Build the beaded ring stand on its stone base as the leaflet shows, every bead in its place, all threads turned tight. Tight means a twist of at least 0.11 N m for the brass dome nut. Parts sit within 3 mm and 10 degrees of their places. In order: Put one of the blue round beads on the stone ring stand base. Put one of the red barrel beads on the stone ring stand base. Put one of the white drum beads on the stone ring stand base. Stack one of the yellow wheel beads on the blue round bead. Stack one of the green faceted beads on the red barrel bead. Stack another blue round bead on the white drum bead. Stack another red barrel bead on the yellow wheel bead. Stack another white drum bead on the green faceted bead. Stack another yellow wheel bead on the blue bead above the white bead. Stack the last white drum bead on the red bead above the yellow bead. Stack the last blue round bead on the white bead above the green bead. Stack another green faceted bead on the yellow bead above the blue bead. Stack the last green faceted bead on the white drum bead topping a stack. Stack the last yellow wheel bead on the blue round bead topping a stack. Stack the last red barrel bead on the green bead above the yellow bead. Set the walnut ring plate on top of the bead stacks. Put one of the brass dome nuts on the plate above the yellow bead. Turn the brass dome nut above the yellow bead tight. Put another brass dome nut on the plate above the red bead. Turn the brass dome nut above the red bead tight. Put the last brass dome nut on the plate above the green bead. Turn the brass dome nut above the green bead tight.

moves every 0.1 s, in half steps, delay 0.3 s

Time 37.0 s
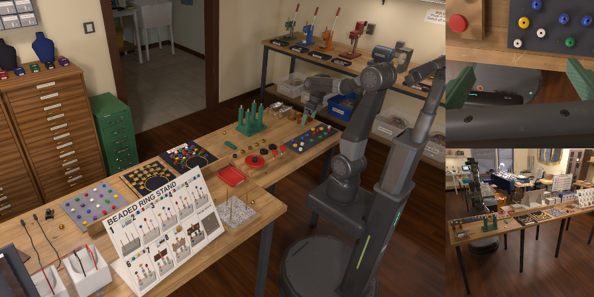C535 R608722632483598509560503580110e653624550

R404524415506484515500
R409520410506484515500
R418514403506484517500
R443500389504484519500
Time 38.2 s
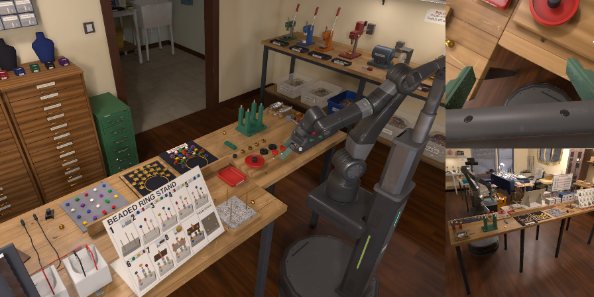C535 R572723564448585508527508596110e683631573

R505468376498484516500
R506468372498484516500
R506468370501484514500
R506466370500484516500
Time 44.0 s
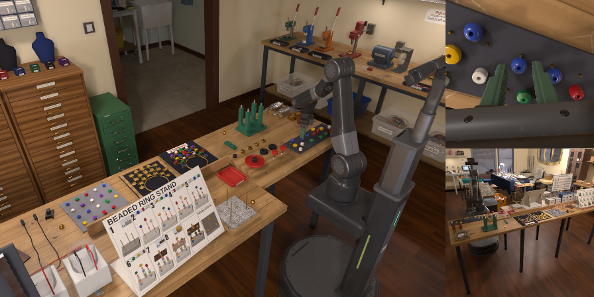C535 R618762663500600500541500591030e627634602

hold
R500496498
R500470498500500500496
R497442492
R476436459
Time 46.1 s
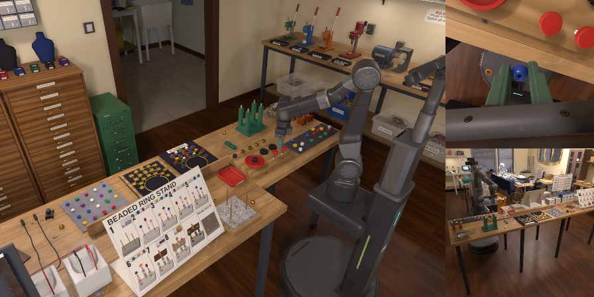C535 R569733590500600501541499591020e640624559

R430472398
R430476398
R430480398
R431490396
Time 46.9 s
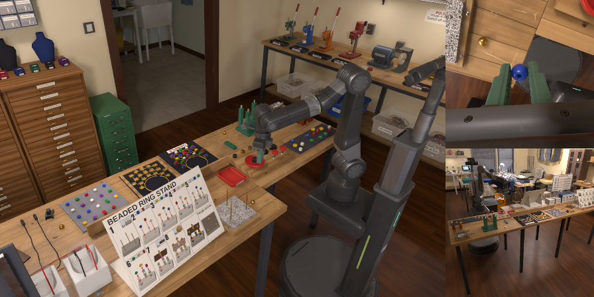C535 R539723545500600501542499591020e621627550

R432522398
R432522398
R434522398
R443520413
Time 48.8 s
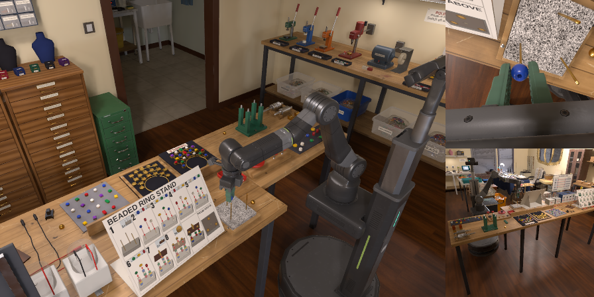C535 R509734498500600500541500591020e592644526

R502558502
R502570502
R502572500
R502560500
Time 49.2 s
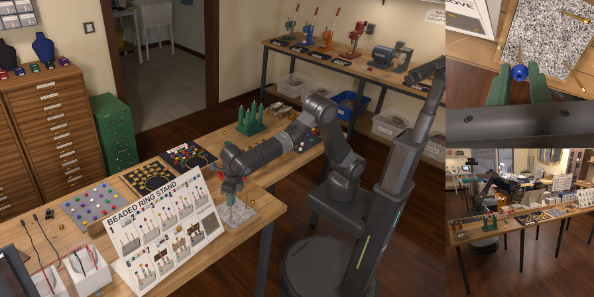C535 R510744498500600500541500591021e589646525

R502544502
R502522502
hold
hold
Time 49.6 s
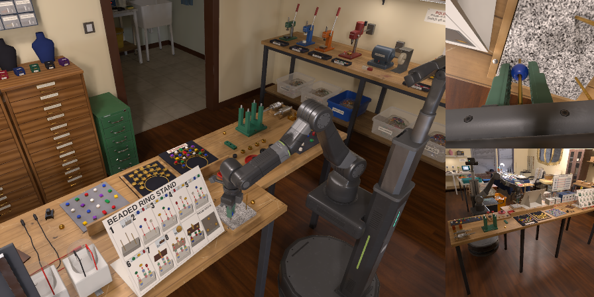C535 R510756498500600500541500591020e585650522

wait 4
R502498500
hold
hold
R502498500500500500510
R502498500500500500509
hold
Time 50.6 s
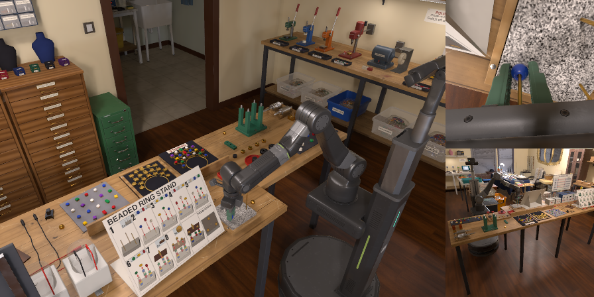C535 R510758498500600500541500591020e585650522

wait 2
R502498502
R502480502
R502450502
R502416502
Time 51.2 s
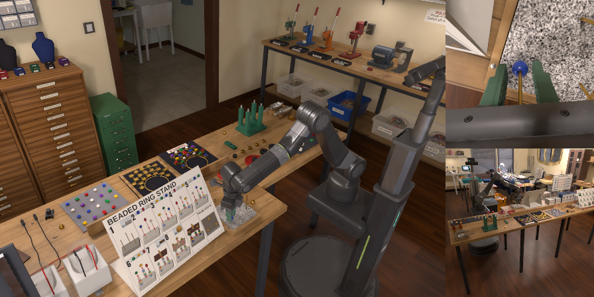C535 R510758498500600500541500591029e585650522

R502390504
R519396526500500500497
R550428562
R569454590
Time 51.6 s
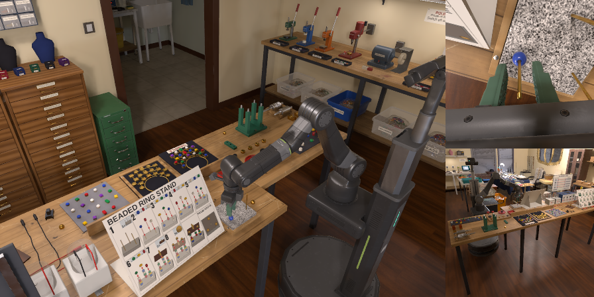C535 R510744498500600500541500591029e590645526

R576468599
R578478601
R578482603
R577488605
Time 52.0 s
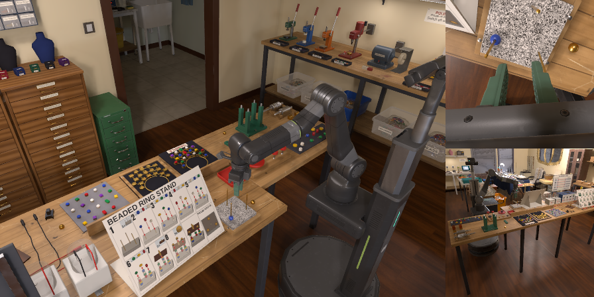C535 R523729515500600500541500591026e605634538

R577498605
R577508605
R575516605
R575522605
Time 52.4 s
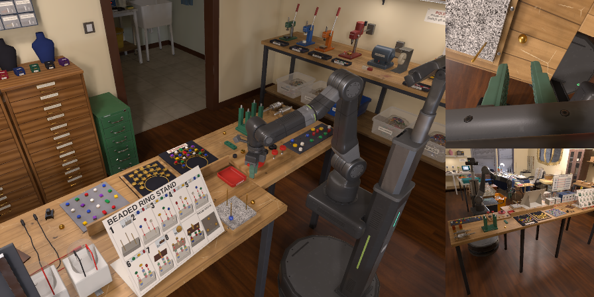C535 R538726535500600500541501591026e622626550

R575524605
R575524605
R575522605
R573522604
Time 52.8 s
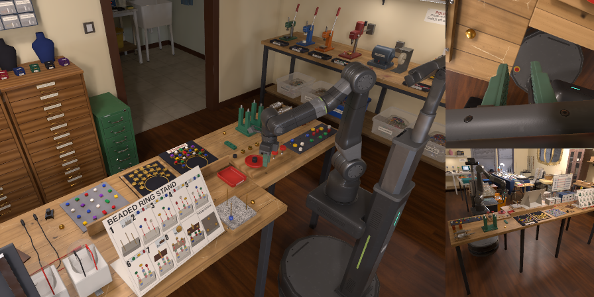C535 R556731561500600499541501591026e636624556

R573524604
R573524606
R573524606
R573524604
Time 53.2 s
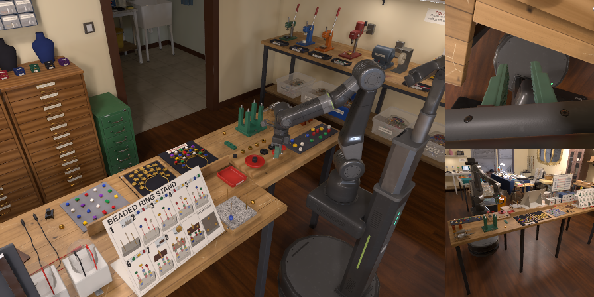C535 R571735581500600499541501591026e644623558

R573524604
R573524606
R573524606
R575524607
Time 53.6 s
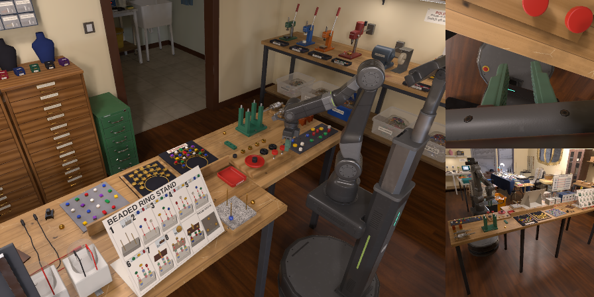C535 R587740604499600499541501591026e643623560

R575524607
R573524604
R573524606
R575524607
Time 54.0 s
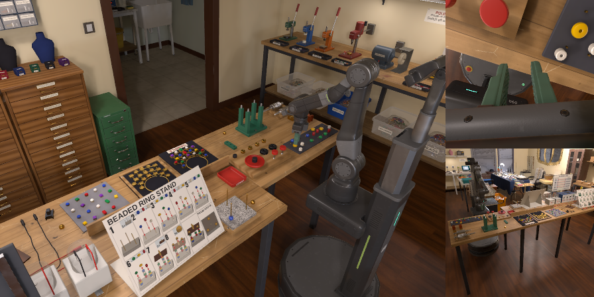C535 R603745627499600499541501591026e636624570

R575524605
R573524604
R573524604
R568522596
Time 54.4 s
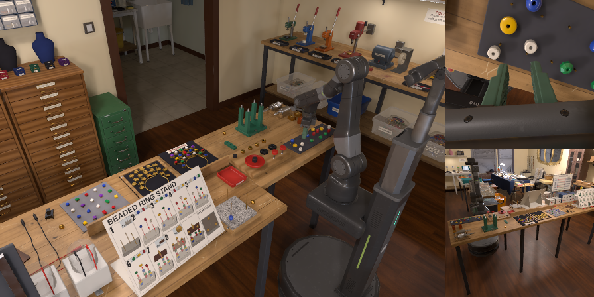C535 R622751653499600499541501591026e633628587

R556518578
R537512550
R516506522
hold
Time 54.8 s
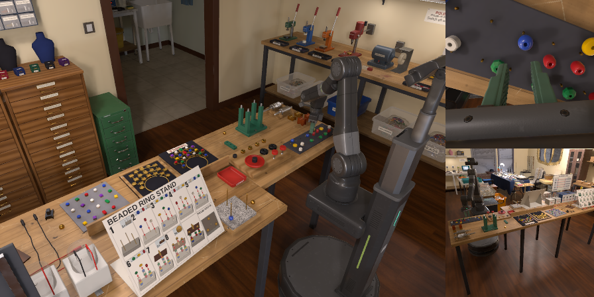C535 R635755672499600499541501591026e636635605

hold
hold
hold
hold
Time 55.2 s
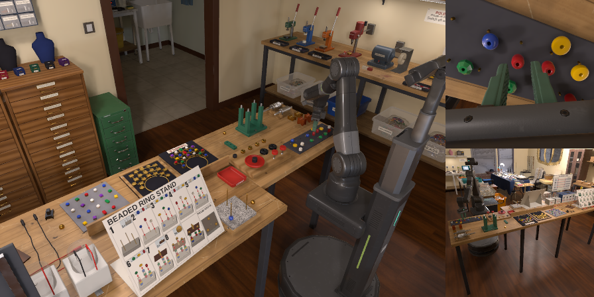C535 R638757676500600500541500591026e636636607

R499500494
hold
R498498498
hold
hold
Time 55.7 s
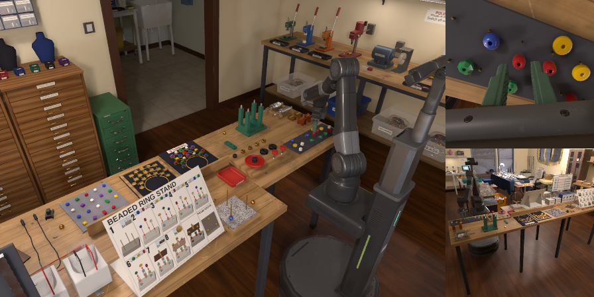C535 R638757676500600500541500591026e636636607

R500514496
R500528496
R500534498
R500530498500500500487
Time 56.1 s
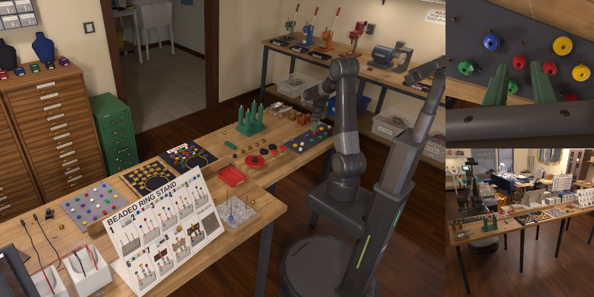C535 R638759676500600500541500591026e636636608

R500516498
hold
hold
R498492498
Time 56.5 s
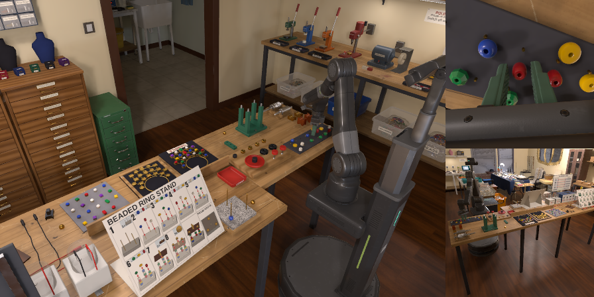C535 R638764676500600500541500591023e635638612

R498466496
R493440489
R466440456
R436454423
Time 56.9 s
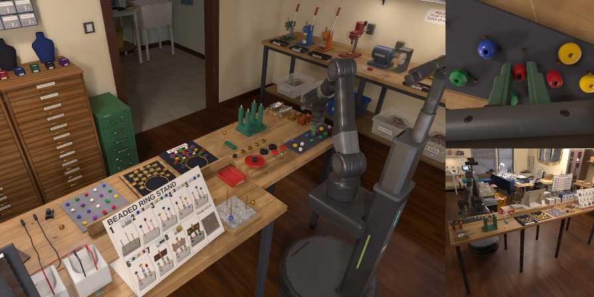C535 R638761676500600500541500591017e635637610

R421466407
R420474403
R420478401
R418480403
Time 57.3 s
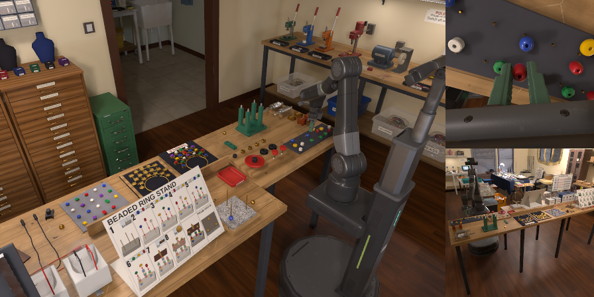C535 R626750662500600501541499591017e634630593

R418480403
R418478403
R418478403
R418480403
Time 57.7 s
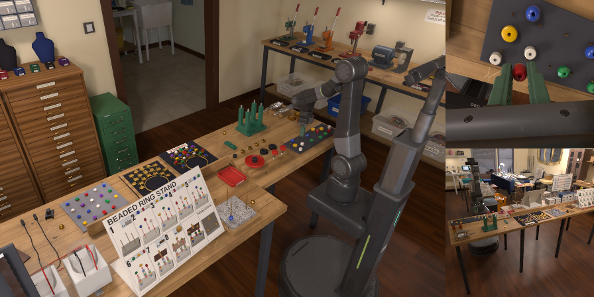C535 R608746640501600501541499591017e633626576

R418480403
R418478403
R418478403
R418478403
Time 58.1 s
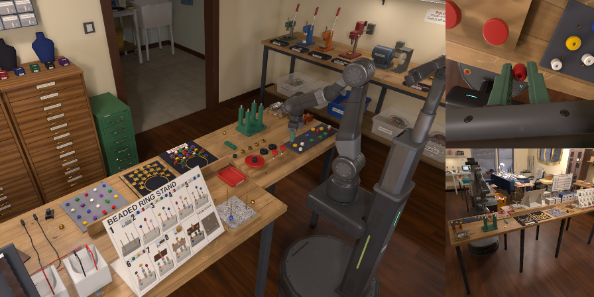C535 R589741619501600501541499591017e637624565

R418480403
R418480405
R416480405
R416478403
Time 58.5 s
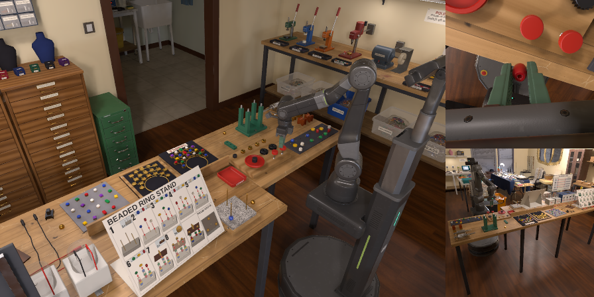C535 R569736595501600501541499591017e637624561

R418478403
R418480405
R416482405
R416482403
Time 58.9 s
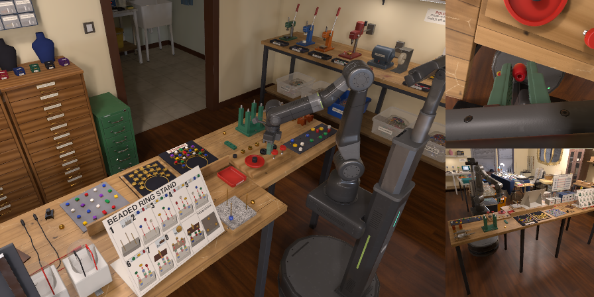C535 R553732576500600501541499591017e630625558

R416488403
R416494403
R416502403
R416508405
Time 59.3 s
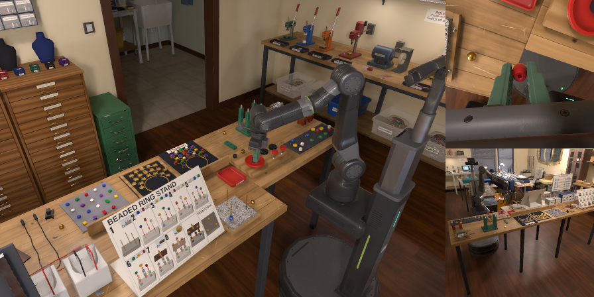C535 R532728551500600501541499591017e617628553

R416510405
R417510407
R432508422
R448506442
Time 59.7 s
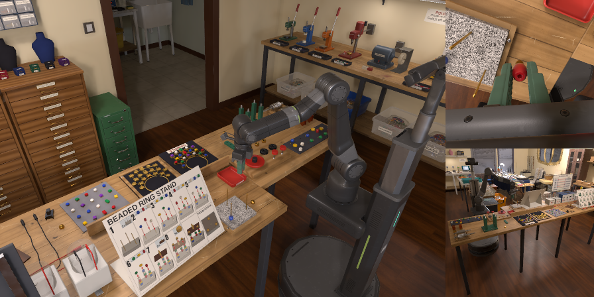C535 R516729533501600501541499591017e601635543

R471504469
hold
R502498500
R502498500
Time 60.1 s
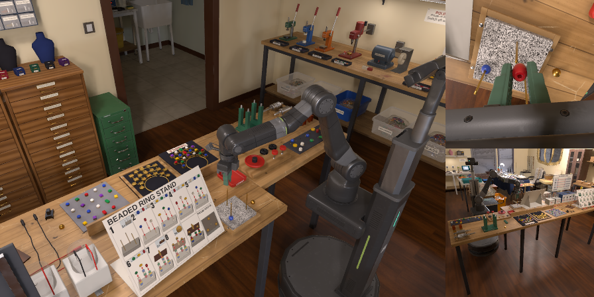C535 R504731519500600500541500591017e591642536

hold
hold
R502498502
R504500504
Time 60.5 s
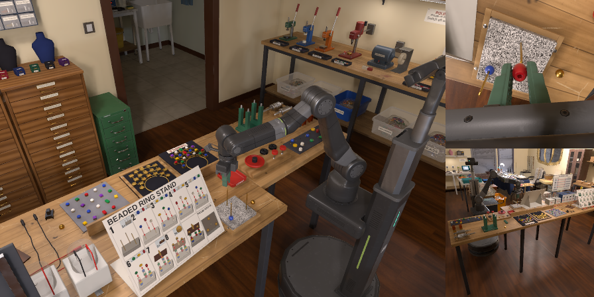C535 R504731519500600500541500591017e591642536

hold
hold
hold
R506512499
R510524499
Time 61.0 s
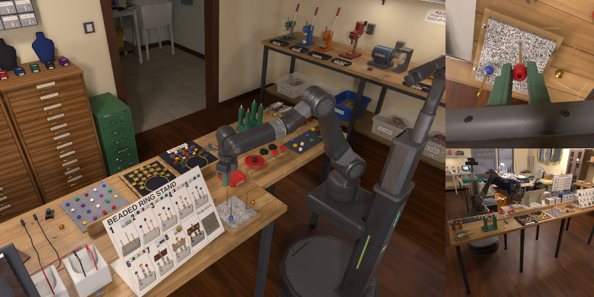C535 R505731520500600500541500591017e591642536

R508524499
R504522500
R502538500
R502558500
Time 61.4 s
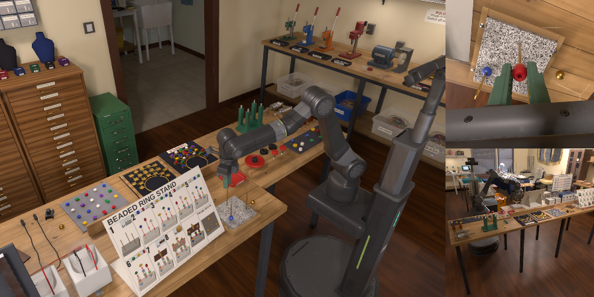C535 R506735519500600500541500591017e590642536

R502570500
R502574502
R502562502
R502546500
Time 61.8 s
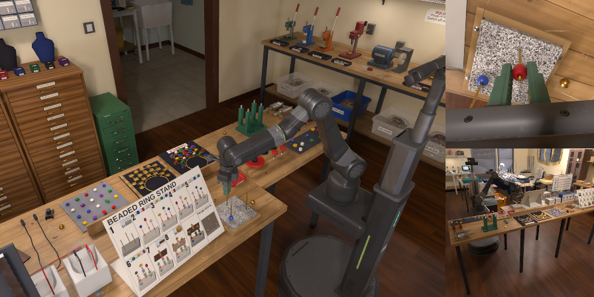C535 R506747519500600500541500591017e586645534

R502524500
hold
hold
hold
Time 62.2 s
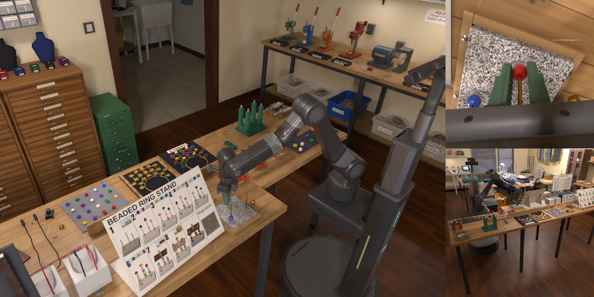C535 R506758519500600500541500591017e582648532

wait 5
R502498500500500500510
R502498500500500500509
hold
R502498502
hold
hold
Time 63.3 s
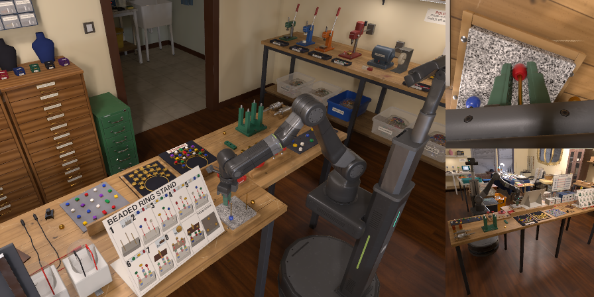C535 R506758519500600500541500591024e582648532

R502480500
R502450500
R504416502
R504390504
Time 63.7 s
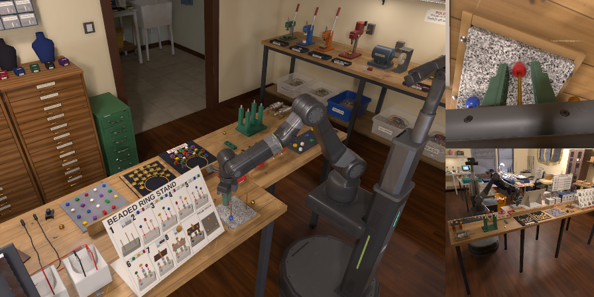C535 R506756519500600500541500591026e583648533

R519394526
R546426563
R564456593
R571470604
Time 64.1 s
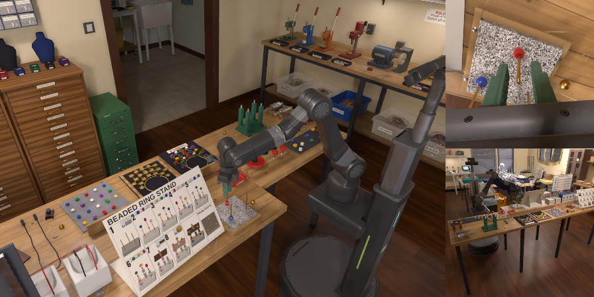C535 R507735522500600500541500591026e592641537

R571474604
R571476604
R575478605
R579482605
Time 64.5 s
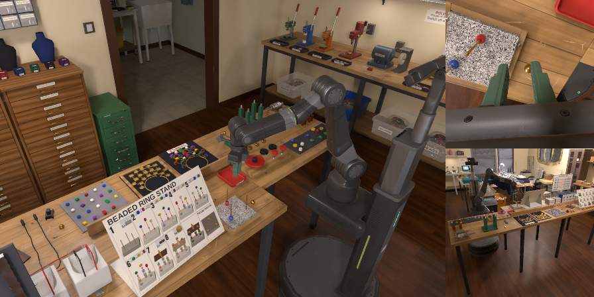C535 R522727543500600500541501591026e607631548

R584492601
R589504594
R593512590
R595518587
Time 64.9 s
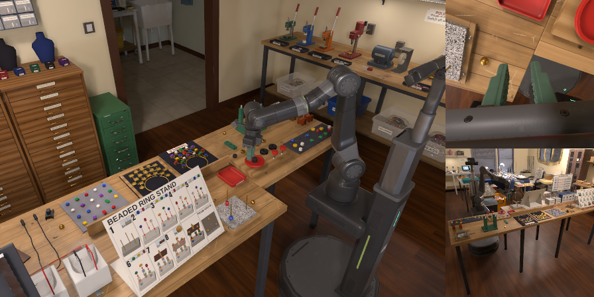C535 R537724563500600499541501591026e623626556

R596522585
R598524585
R598524585
R598524583
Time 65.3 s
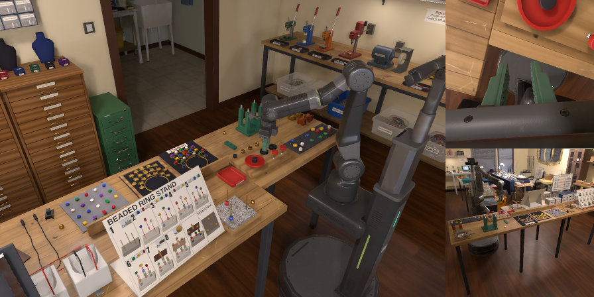C535 R557727583500600499541501591026e637624559

R598524583
R596524585
R591532586
R587544586
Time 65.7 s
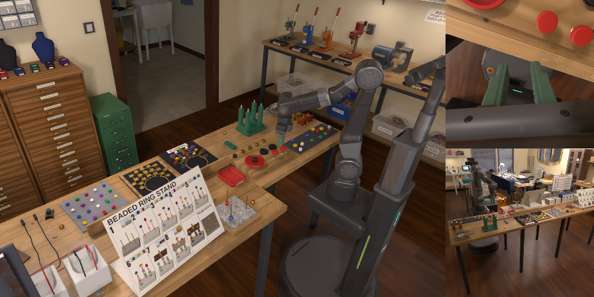C535 R582733604499600499541501591026e645623559

R577560585
R568574584
R555576572
R542564559
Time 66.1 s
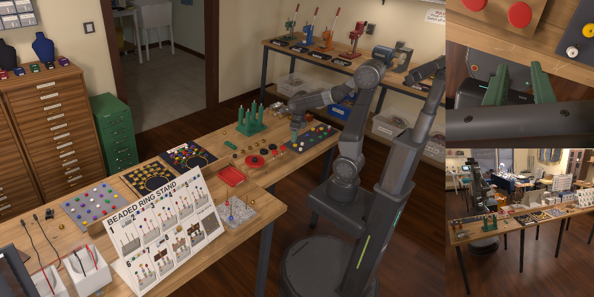C535 R600742622499600499542501591026e640624564

R526544537
R512520517
hold
hold
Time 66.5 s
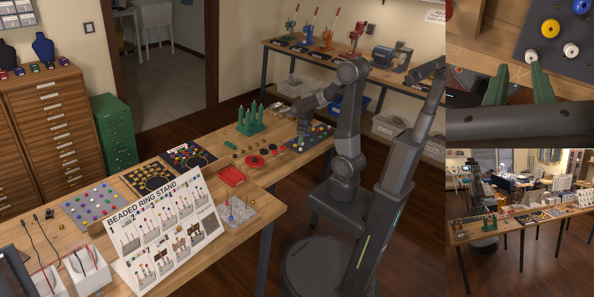C535 R609755634500600499542501591026e631627579

hold
hold
R500500498
R498502498
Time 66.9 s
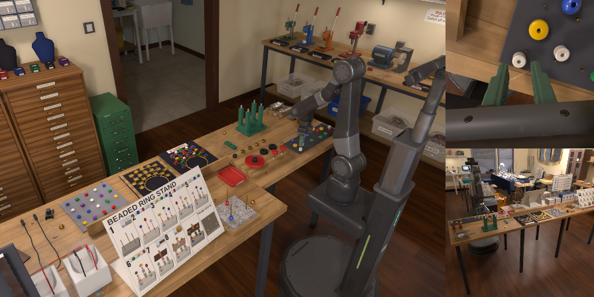C535 R610756635500600500541500591026e631627580

hold
hold
hold
R502514498
R502528498
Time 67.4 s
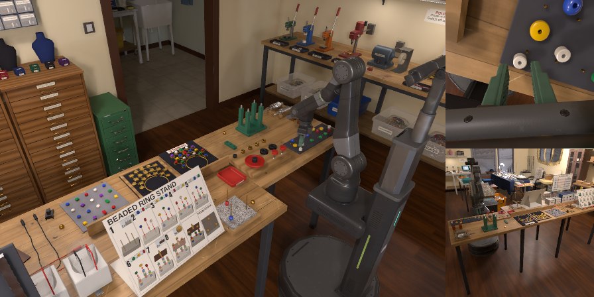C535 R610757635500600500541500591026e630627580

R502532500
R502530500500500500488
R500518498
hold
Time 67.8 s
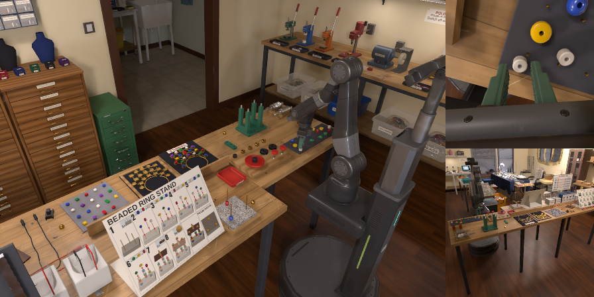C535 R610763635500600500541500591026e628628584

hold
hold
hold
R500494500
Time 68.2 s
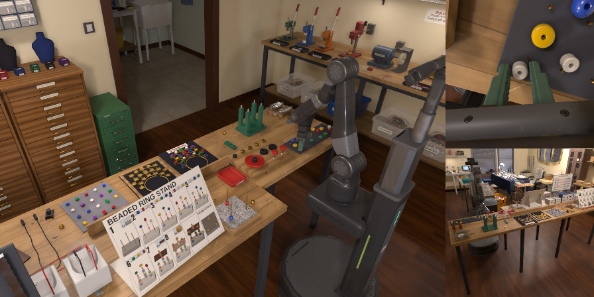C535 R610764635500600500541500591018e626629586

R500468498
R497442490
R482430458
R465432428
R458438407
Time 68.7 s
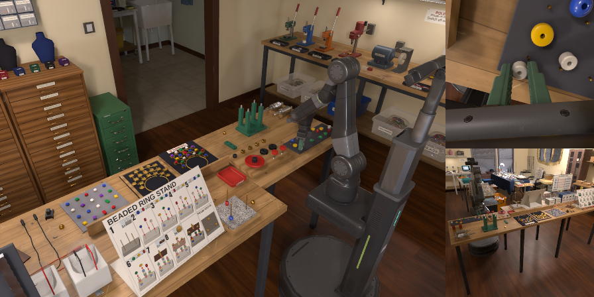C535 R610759635500600500541500591018e630627580

R454446399
R452450398
R452450398
R452448398
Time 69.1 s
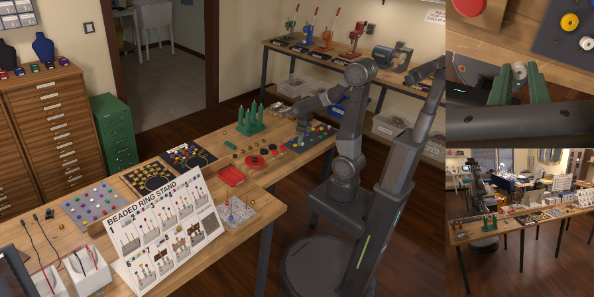C535 R601743616501600501542499591018e643623561

R450448398
R450450398
R450452398
R445460398
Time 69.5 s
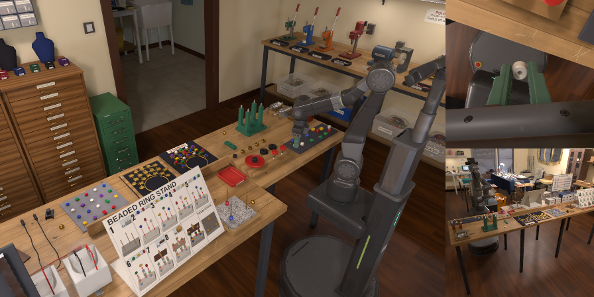C535 R592733596500600501542499591018e658624554

R434472398
R426488402
R420500405
R415510407
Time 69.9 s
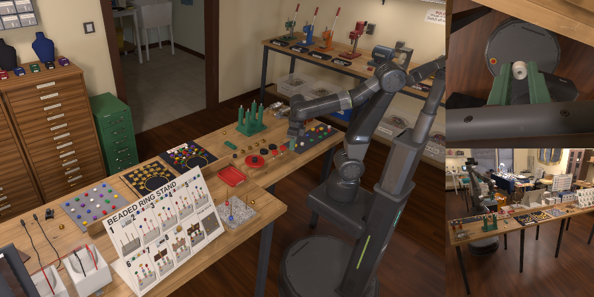C535 R580723573500600501541499591018e661624559

R415514409
R415516411
R413516410
R413516410
